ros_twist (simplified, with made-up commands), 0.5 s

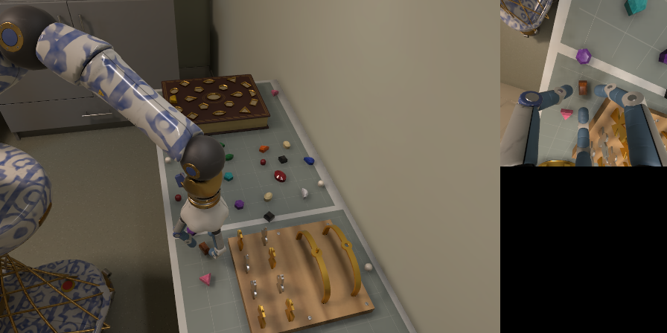R 614 -14 40, 0 0 -100, 98 21 0, 39, tips 0 -27 146, 24 13 146, -24 13 146. Base. Camera 695 -432 711, -1 70 -72, 99 8 7

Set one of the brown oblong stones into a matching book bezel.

twist: {linear: {x: -0.001, y: -0.001, z: -0.012}, angular: {x: 0.00, y: 0.00, z: 0.00}}
gripper: {position: 0.034}
thumb: {thumb_x: 0.000, thumb_y: 0.006, thumb_z: 0.000}
index: {index_x: -0.006, index_y: -0.002, index_z: 0.000}
middle: {middle_x: 0.006, middle_y: -0.003, middle_z: 0.000}
cmd_vel: {linear: {x: 0.000, y: 0.000}, angular: {z: 0.000}}
